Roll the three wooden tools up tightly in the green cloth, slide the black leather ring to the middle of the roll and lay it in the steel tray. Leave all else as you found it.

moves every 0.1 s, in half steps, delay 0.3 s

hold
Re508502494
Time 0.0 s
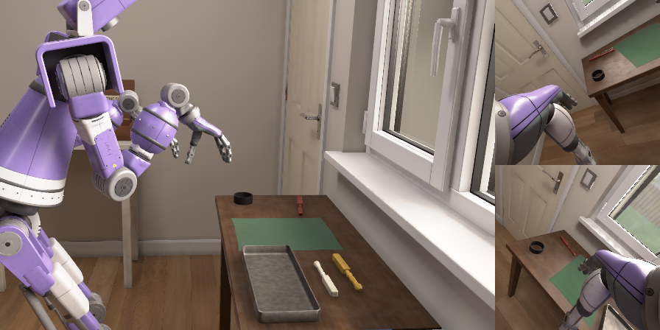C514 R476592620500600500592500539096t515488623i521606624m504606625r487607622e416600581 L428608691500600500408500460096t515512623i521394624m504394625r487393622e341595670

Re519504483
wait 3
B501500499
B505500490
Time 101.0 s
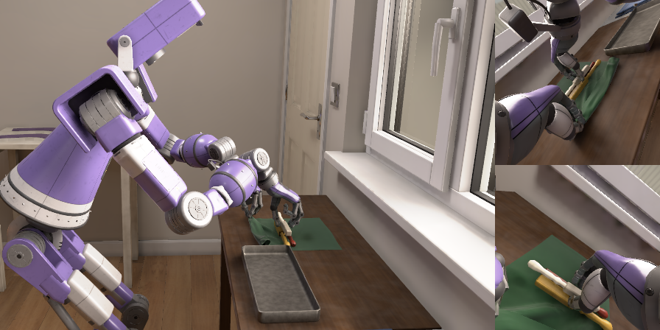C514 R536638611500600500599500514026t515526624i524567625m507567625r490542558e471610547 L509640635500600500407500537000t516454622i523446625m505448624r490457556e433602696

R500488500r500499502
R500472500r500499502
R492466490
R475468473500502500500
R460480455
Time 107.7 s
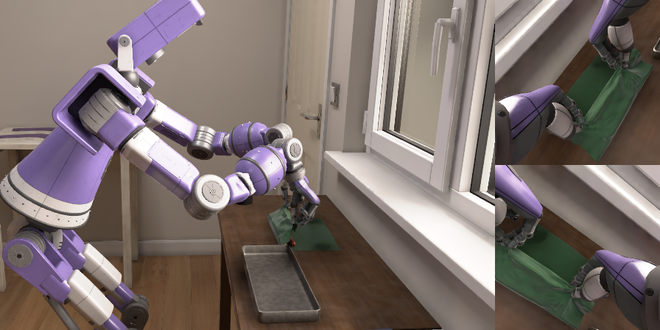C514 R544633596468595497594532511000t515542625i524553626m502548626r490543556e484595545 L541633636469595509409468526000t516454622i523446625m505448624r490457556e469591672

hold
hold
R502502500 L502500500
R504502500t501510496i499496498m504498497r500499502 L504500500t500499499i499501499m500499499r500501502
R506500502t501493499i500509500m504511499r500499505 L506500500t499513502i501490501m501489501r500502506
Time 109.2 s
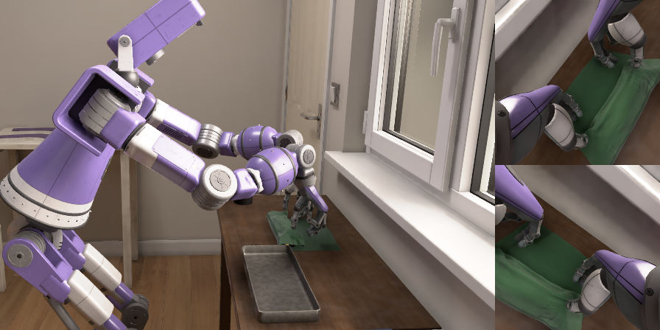C514 R549635596467594496594533510034t515522624i524572625m506571625r490540566e486593546 L545635636467594509409466523034t515478624i524429625m506429625r490459566e471590670

R564512504505500470500 L540500507499474476500
R556516504503500476500 L546512506499474478500
R542514503501500482500 L546514506499474478500
R522506501 L540512503499478482500
R506502500500500496500 L530510503502482486500
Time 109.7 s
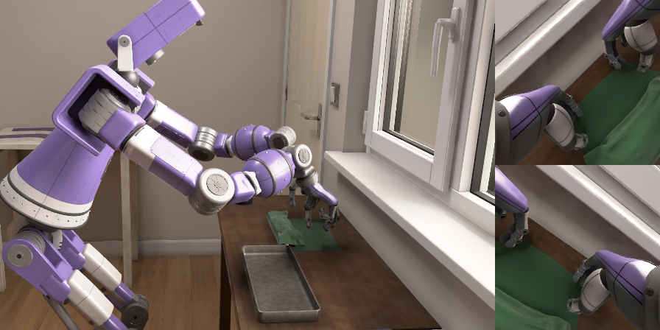C514 R563634595493600500599507511034t515522625i524572625m506571625r490540566e485594544 L554633637487599501401487504034t515478624i524429625m506429625r490459566e469593670

L518506501502490490500
hold
hold
hold
R502514500500502500500 L504516500
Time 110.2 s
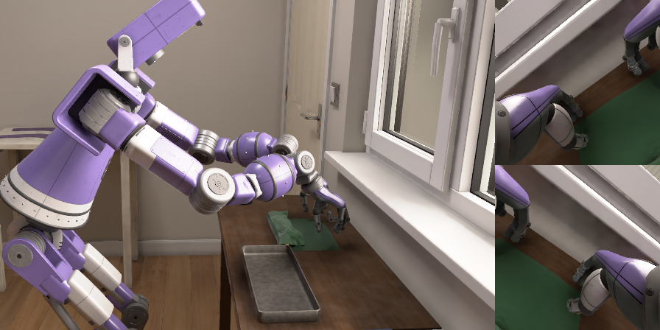C514 R567635596500600500599500511034t515522625i524572625m506571625r490540566e485594545 L562635638500600500401500489034t515478624i524429625m506429625r490459566e470594667

R504528498 L506528500500502500500
R504536498500502500500 L506536498e502500494
R502534498502502500500 L506534498500502500500
R500530500 L504530498
R500524500 L500524498
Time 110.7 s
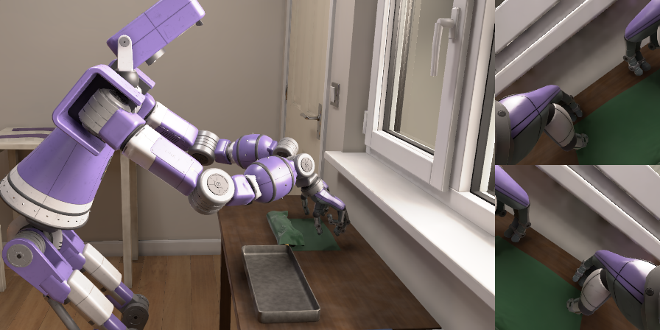C514 R567638595500600500599500510034t515522625i524572625m506571625r490540566e484595546 L563638638500600500401500490034t515478624i524429625m506429625r490459566e470595666

R500514500 L500514500
hold
Lm500499500
hold
Rt500503500i500499501m501498501 Lt500498500i500502500m500502500
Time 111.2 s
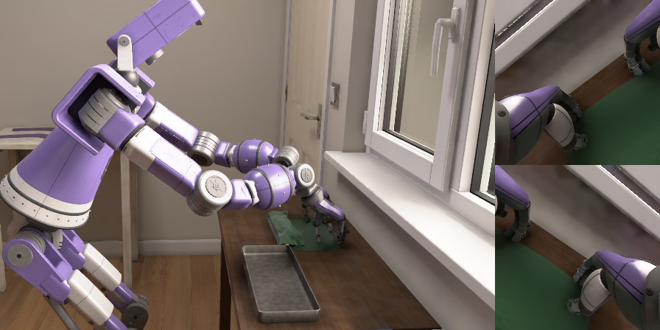C514 R568644595500600501600500510034t515522624i524572625m506571625r490540566e483596547 L564644638501600500400501491033t515478624i524429625m506429625r490459566e470595665

R498508500t500505500i500497500m500496500 L498508500t500496500i500504500m500504500
R496508500i500496500m500495500 L496508500m500505500
R494508498t500505500i500495500m500495500 L494508500t500496500i500504500m500505500
R494508496498502500500t500505500i500496500m500495500 L492508502t500496500i500504500m500505500
R494508498t500504500i500496500m500495500 L492508502t500496500i500504500m500505500
R494508498t500505500i500495500m500495500 L494508502t500497500i500504500m500505500
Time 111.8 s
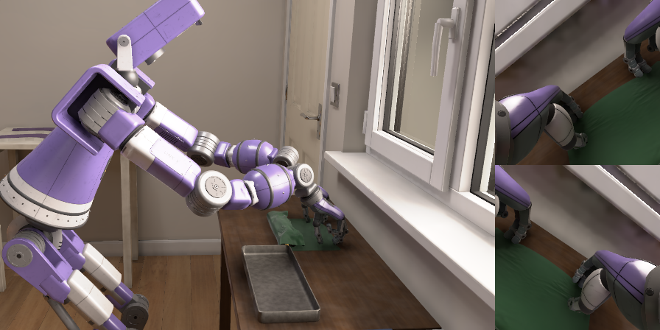C514 R567644595500600501600500510026t515526624i524568625m506566625r490540566e483597546 L563644637501600500400501491027t515475624i524433625m506434625r490459566e469595665

R494508498t500505500i500495500m500495500 L494508500t500497500i500504500m500505500
R494508498i500495500m500495500 L494508500t500497500i500504500m500505500
R494508498t500505500i500495500m500495500 L492508500t500497500i500504500m500505500
R494508498t500505500i500495500m500495500 Lt500497500i500504500m500505500
R494508496t500505500i500495500m500495500 L494508502t500497500i500504500m500505500
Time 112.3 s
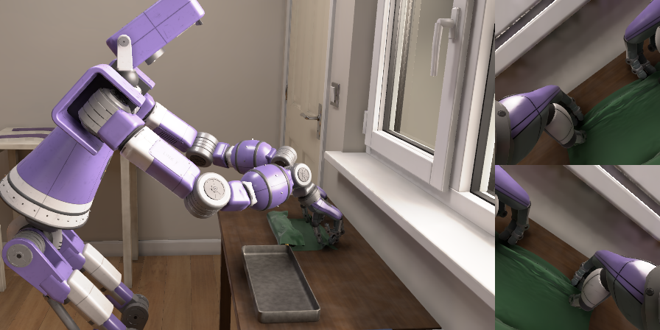C514 R565644595500600500600500509013t515532625i524561625m506559625r490540566e482598546 L562644637501600500400501491015t515470624i524439625m506441625r490459566e468596666

Rt500505500i500495500m500495500 L492508502500500502500t500497500i500504500m500505500
R498508498t500505500i500495500m500495500 Lt500497500i500504500m500505500
Rt500506500i500494500m500495500 Lt500497500i500504500m500505500
Rt500508499i500494499m500494499 Lt500497501i500503501m500505501
Rt500509499i500494498 Li500503500m500503500
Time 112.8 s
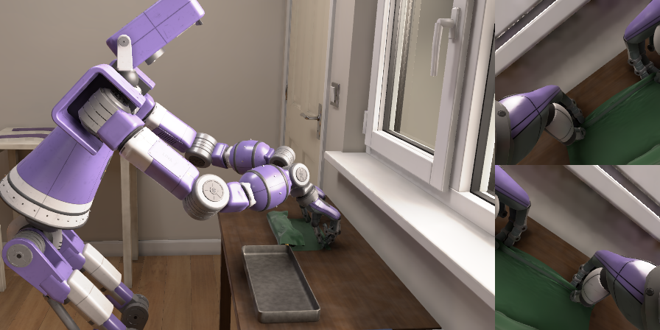C514 R564644595500600500600500509001t515537625i524554626m506552626r490540566e482598545 L560644637501600500400501491002t515465624i524446625m506449625r490459566e467597667

Rt500508498i499497499 Lt500495500i500504500m500501500
R498508498t501515495i498494498m499493497r500500498 L498508502t500493500i500505499
R496498498t502521492i496491497m499490495r500500497 L496496500t500495499i500503499m500502499
R496484496t502523491i497490496m499489494 L494484500t500490497i499503499m499506498r500500499
R496470496r500500497e505492484 L494472502t501483494i497507498m498509496r500500497
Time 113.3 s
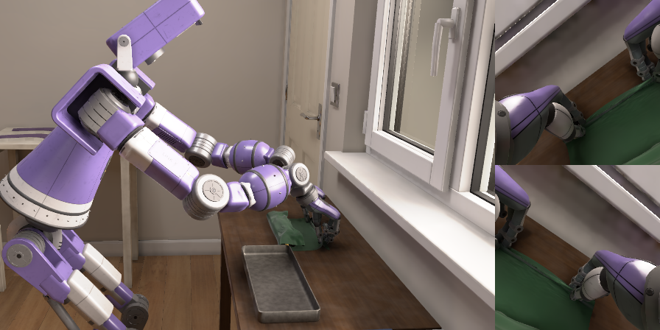C514 R564644595500600500600500509000t515538626i525550626m507550626r490540566e482598545 L560644637500600500400500491000t515464625i524450626m507451626r490459566e467597667

R494468498r500500497 L494468500t501478492i497508497m498510495
R496480498 L496480500m499510494r500500497
Rt501523491r500500497 L500494502r500500497
Li497509496
R500500500r500501497 Lm502507496r500500497
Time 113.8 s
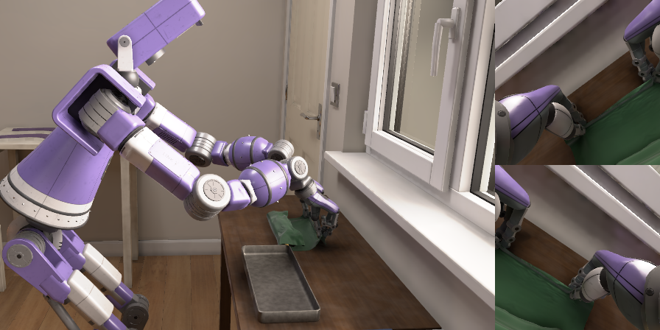C514 R563638595500600500600500509000t516539626i525549625m509550626r490540561e482597542 L559638637500600500400500491000t516462625i524451625m504453626r490459563e467596669

Lr500499497
hold
Rr500501499 Lr500499497
Lr500499498
Rr499501499
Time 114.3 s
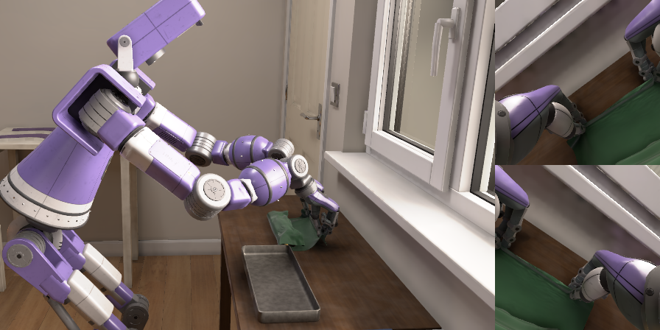C514 R563638595500600500600500509000t516539626i525549625m509550626r490541557e482597542 L559638637500600500400500491000t517461625i525450626m505453625r490458558e467596669

R498494500r499501499 L498494500r500499499
R492478498 L492476498
R484462497 L484460499
R474452497500500498500 L474450497500500498500
R464450497502500496500 L464452495500500494500
R454456496502500492500 L454458496502500492500
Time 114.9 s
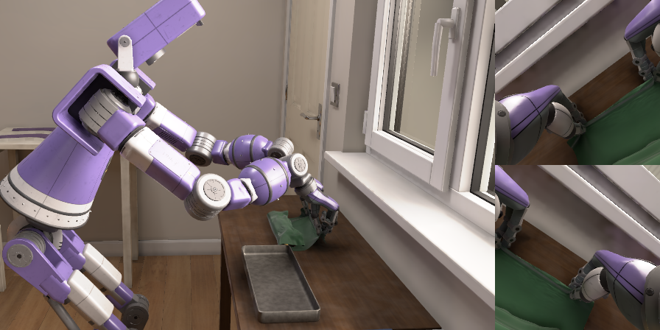C514 R562635594500600500600500509000t516539626i525549625m509550626r489543556e482597541 L558635637500600500400500491000t517461625i525450626m505453625r490457556e467596670

R446464494502500490500 L446464494502500490500
R442474492500500490500 L442474494502500490500e465512535
R438482494500500488500 L438482494502500488500
R436492494502498488500 L436492494502500488500
R436502492502498488500e465522463 L434502494502500488500
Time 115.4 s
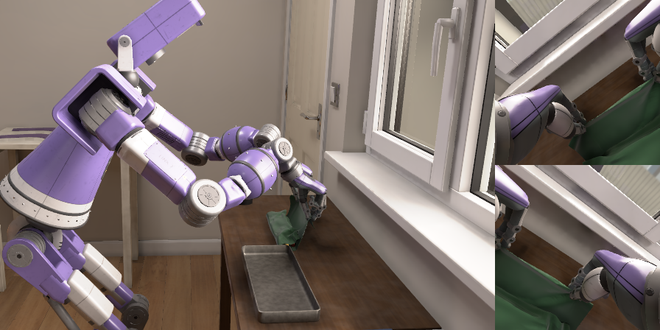C514 R552624594506600501599494509000t516539626i525549625m509550626r489543556e479600535 L548625636506600501401506491000t517461625i525450626m505453625r490457556e462598676

R438512492502500486500e463522465 L438512492502500488500
R444520494502502486500e459524469 L444520494502500486500
R452528496502500486500 L454528496502500486500
R464530497502500486500 L466530497502500486500
R472536497502500486500 L474534497502500486500
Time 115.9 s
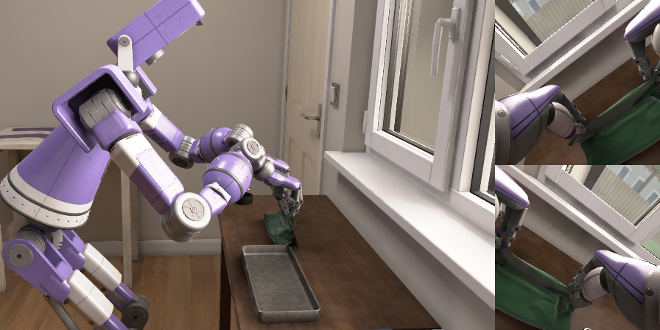C514 R535623592520598502598480509000t516539626i525549625m509550626r489543556e468607524 L531624634519598502402519491000t517461625i525450626m505453625r490457556e447604685

R480536499502500488500 L480536499502500486500
R486536498500500488500 L484536499502502488500
R492530498500500490500 L490532498502502490500
R496518498500500494500 L496518498
hold
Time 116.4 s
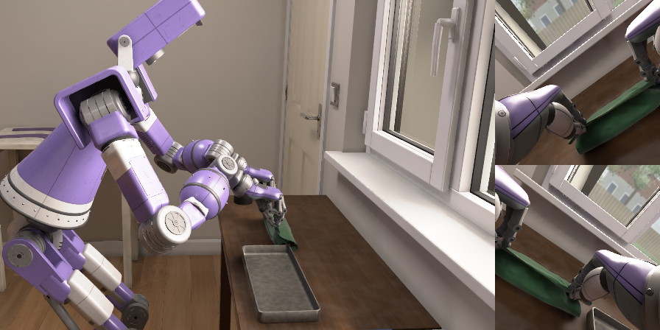C514 R527631592531595503595469508000t516539626i525549625m509550626r489543556e459611520 L524631634531595503405531491000t517461625i525450626m505453625r490457556e437608687

hold
hold
R498500500t501521492i496493497m497491495 L498500502t499483494i497507498m500505497
R496500500t499502499i500508502m499506500r501499503 L496500500t498504501i501488503m502485503r500501503
R494500500t499476500i501529503m499528501r501497507 L494500500t497533502i502463503m502464503r500501506
R494500498t499463499i500537500m501540499r500499506 L494500500t497547500i503452500m501452502r500502509
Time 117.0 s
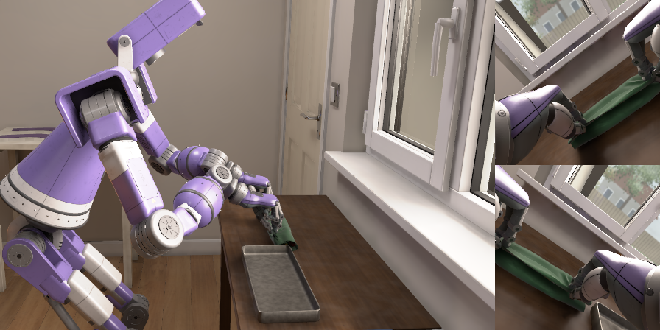C514 R526635591535594503593465508000t516539626i525549625m508550626r489543556e456613519 L522635634535594503407535492000t517461625i524450626m505453625r490457556e433610687

R492500498i499530499m499533499r500499506 L492500500t499542498i499466499m500458498r500502507
R490500498t500480498i498518497m498518498r500500505 L492500498i497481497m499476496r500501505
R490500500i499509499 L490500498i497491497
R490498500500500502500 L488498498500498502500i499494498
R488486498500498512500 L488486500498498510500m500499500e514492504
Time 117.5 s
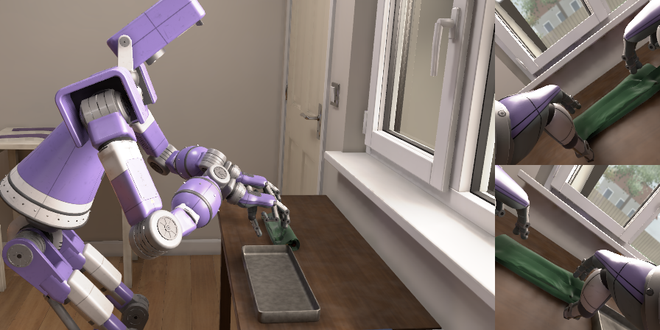C514 R524635591535594503593465508069t515504625i524587626m507590626r490540564e455613519 L521635634535594503407535492088t515506625i525404627m507401627r490460565e432610688

R490474498499496522500 L488472502499498522500t500501500e532484505
R504466504503496530500 L491466520509498528500
R520470511509496536500e549476518 L495470540521500527500
R535476519515496535500 L502476558529502525500
R543484525517496529500 L508482568533502521500
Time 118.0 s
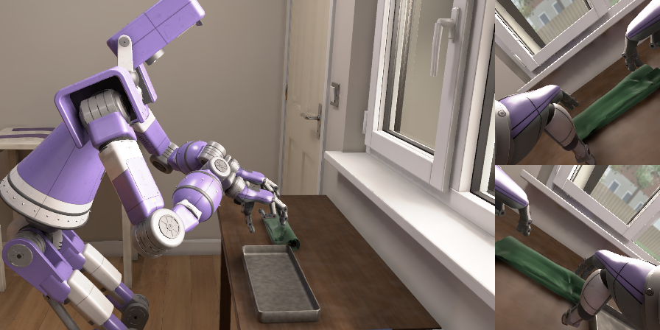C514 R522631591525597504596474510075t515502624i524592626m506592625r490540566e457612519 L517631634526597504404526491095t515509624i524398625m506398625r490460566e434609688

R537494533513498522500 L506488572535502519500
R529502539508500514500 L503490574537504517500
R520508543504500506500 L495496576537504515500
R516512543 L485502581538504513500e491468536
R513512540 L473512581536506509500
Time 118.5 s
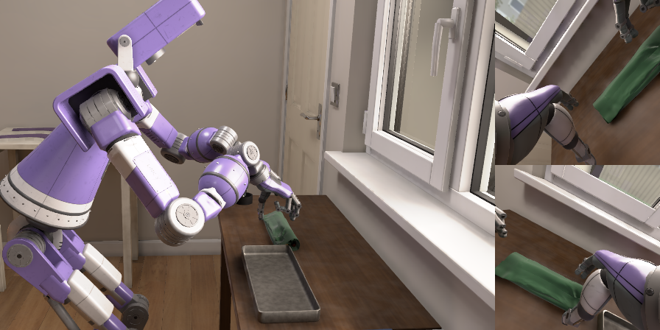C514 R530627598499599516599499511075t515502624i524592626m506592625r490540566e468608526 L518626651507595531400509497096t515509624i524398625m506398625r490460566e443601692

R511512534 L465520579534506505500
R505508520 L457526576530506503500
L454528570528506501500
R500500500 L462524555522506501500
L471518539516504499500
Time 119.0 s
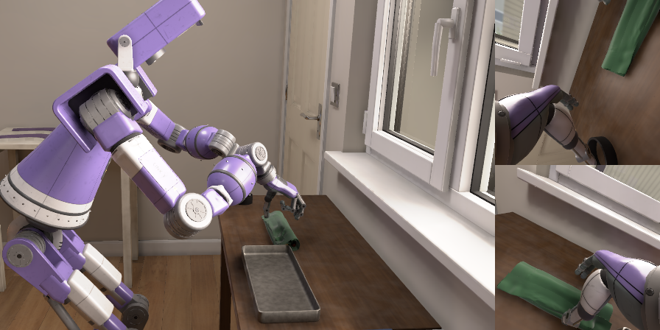C514 R533630608498599517599500511075t515502624i524592626m506592625r490540566e472608536 L510629676502579561400500503096t515509624i524398625m506398625r490460566e435592704

L485510521
L494504508
hold
hold
hold
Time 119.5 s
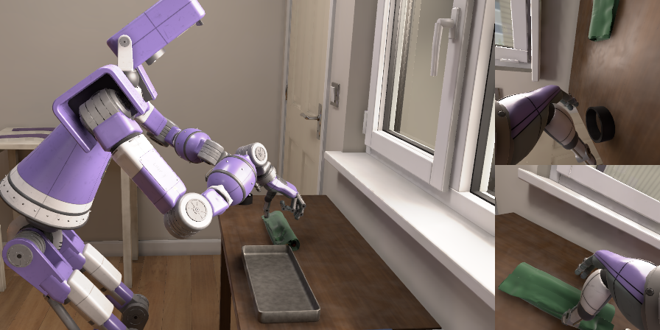C514 R533630608498599517599500511075t515502624i524592626m506592625r490540566e471608536 L504633685505571570400500506096t515509624i524398625m506398625r490460566e428589709

Li499499500
Lt500501500i499498500m499499500r500502513
Lt500503499i498497499m498497500r499492537
Li498498499m498496500r497456554
Lt500503499r498439542
Lr499447518
Lr500475501
Lr500486498
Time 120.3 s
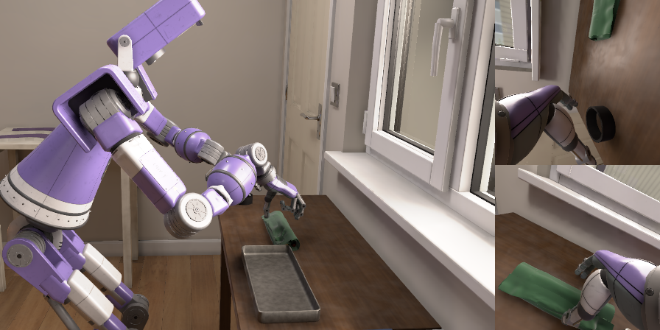C514 R533630608498599517599500511075t515502624i524592626m506592625r490540566e471608536 L504632685505571570400500506096t515511623i522397625m505395625r488439615e428589709

R500502500t500498500i500502500m500502500 L500502498t500493502i500501500m500503500r500500499
R500512500 L500514496t500490502i500503500m500505500
R498524502t500499500 L498528496t500491501i500502500r500504500
R498534502 L498538496m500505500r500503500
R498534502 L498538496i500496498m500505500
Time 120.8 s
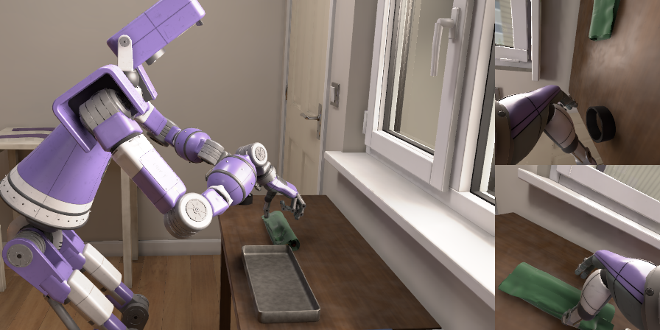C514 R533630608498599517599500511077t515501624i524593626m506593625r490540566e471608536 L504633685505571570400500506096t515510624i521401626m504395625r488398622e428590708

R500534500 L500534498e502508494
R500532502 L500528500t500498500i500492498m499500500e502504496
R500530500 L500518500t500492501i500496499m500501500
R500524500 Lt500501500i500497498m500501500
R500516500
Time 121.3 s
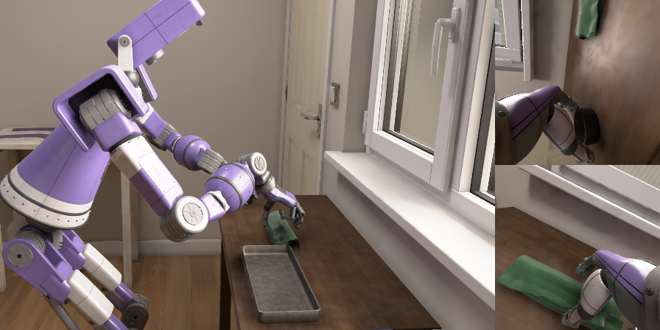C514 R533639608498599517599500511078t515500624i524593626m506593625r490540566e468610536 L504642684504571570400500506083t515502624i521405627m504403625r488403622e427593707

Li500502499
Li500502500
hold
Rt500504500i500499500m500497500 Lt500497500i500503500m500503500r500502500
Rt500509500i500494500m500492500 Lt500491500i500508500m500508500r500508500
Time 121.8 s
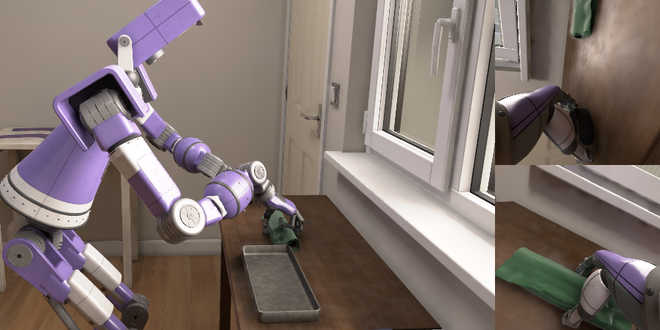C514 R533643608498599517599500511078t515500624i524593626m506593625r490540566e467611536 L504643684505571570400500506084t515503624i521403625m504403625r488403622e427593706

Rt500513500i500490500m500488500 Lt500488500i500511500m500512500r500511500
Rt500512500i500490500m500488500 Lt500489500i500512500m500512500r500511500
Rt500511500i500490500m500488500 Lt500497500i500502500m500501500r500506500
Rt500510500i500490500m500488500 Lt500491500i500503500m500500499r500503500
Rt500509500i500489500m500487500 Lt501483499i500507500m500501499
Rt500509500i500487499m500487499 Lt501481499i500510500m500505500
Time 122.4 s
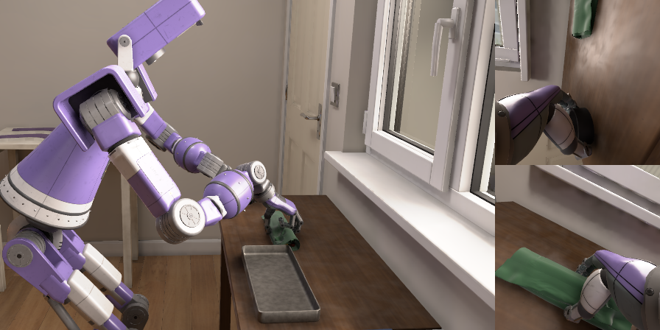C514 R533643608498599517599500511057t515512624i524585626m506583626r490540566e467611536 L504643684505571570400500506064t515493624i521413625m504414625r488413622e427593706

Rt500510500i500486499m500488499 Lt501481498i500513499m500508499r500501500
Rt500499499i500493499m500493499 Lr500503500
R500500500t500506499i499496499m500496498 Lm500508499
Rt501516497i498492498m500492497r500500498
Rt502524495i498490497m500490496r500500497
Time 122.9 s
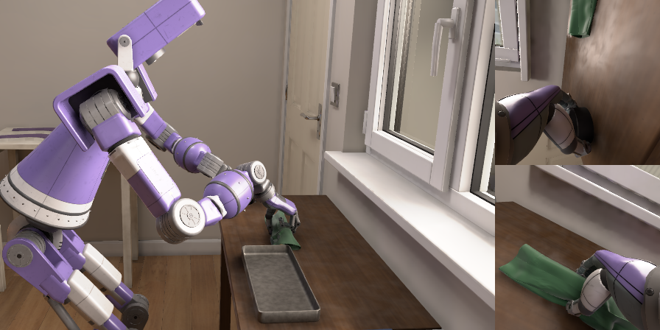C514 R533643608498599517599500511037t515518625i524571626m506569626r490540566e467611536 L504643684505571570400500506062t515490624i521413625m504413625r488416622e427593706

Rt502525495i499488497m500488496
Rr500500497
R502502500t502522496i499490498m499490497r500500497
Rt502524495i498488497m499490496r500500497
R502502500t502522496i498489498
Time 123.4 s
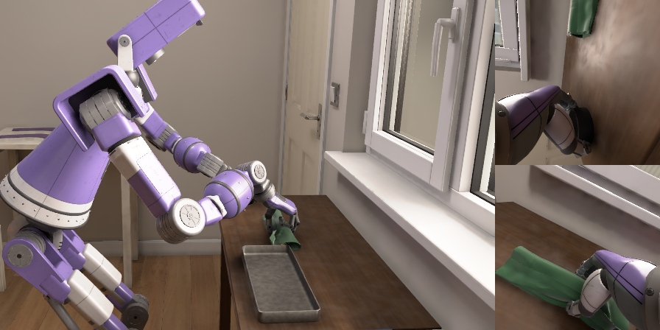C514 R533643608498599517599500511036t514517625i524569626m507567626r490541563e467611536 L504643684505571570400500506062t515491624i521414625m504414625r488419622e427593706

R502502500t502524495i498488497r500501497
Rt502525494m499490496
R502502500r500501497
Rr500501498
R504500502t502520496i499491498m500493497
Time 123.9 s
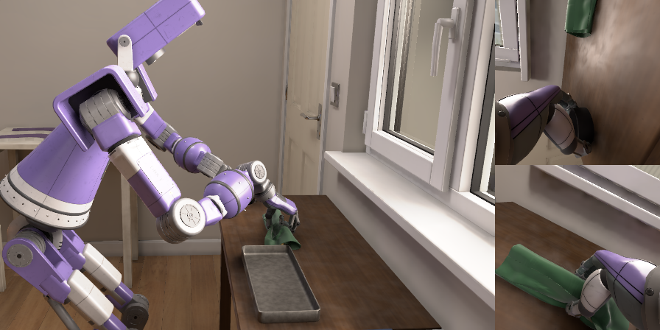C514 R534643608498599517599500511036t514517625i524569626m507565626r490541559e467611537 L504643684505571570400500506062t515491624i521414625m504414625r488419622e427593706

Rt502518497i499492498m500494498r500501499
Rt501515498i499493499m500495499
hold
R500500500m500495498
hold
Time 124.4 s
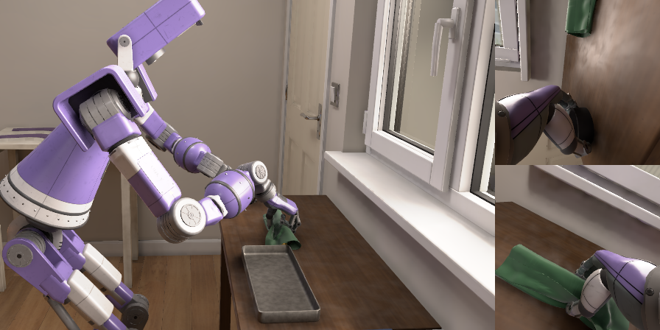C514 R534643609498599517599500511036t514516625i524569625m506565625r490543556e467611537 L504643684505571570400500506062t515491624i521414625m504414625r488419622e427593706

hold
hold
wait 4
R502490500500500504500 L500480500
R502478500500500510500 L502460498
R502472500498500512500e524482505 L506442494492498500500
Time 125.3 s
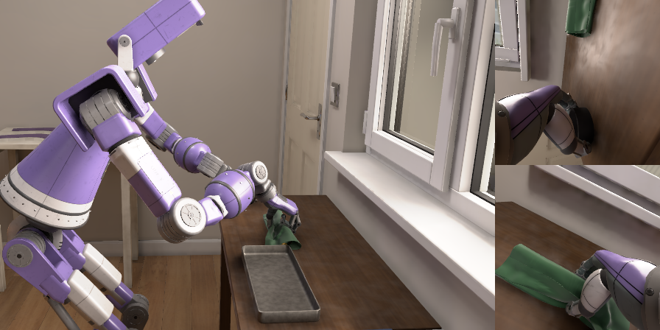C514 R534643609498599517599500511036t514516625i524569626m507566626r490543556e467611537 L504643684505571570400500506062t515491624i521414625m504414625r488419622e427593706

R502472500498500512500 L510440488482498501500
R504472500498500514500t501517498i499492498m500494498 L515450479472496501500
R502472502499500516500t502519497i499491498m499493497 L521466475466496499500
R504474500497500520500t502521496i499490498m499492497 L523478471464496499500
R504474500497500526500t502522496m499491497 L523482471462496499500
